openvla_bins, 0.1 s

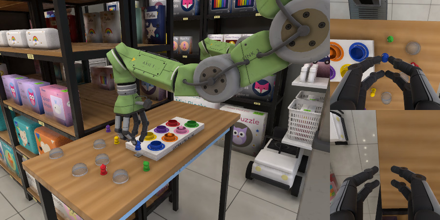R 221 -88 1221, 2 94 33, -61 27 -74, 27, tips 18 -22 147, 18 21 147, -18 22 147, -18 -22 147. L -101 92 714, 9 96 27, -62 27 -74, 13, tips 18 14 147, 18 -15 147, -18 -7 144, -18 8 144. Base. Camera 403, -2 -94 -33

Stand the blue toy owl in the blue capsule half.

128 128 128 128 128 128 55 128 128 128 128 128 128 128 128 128 128 128 128 138 124 139 128 128 128 0 128 128 128 128 128 128 128 128 128 128 128 128 128 128 128
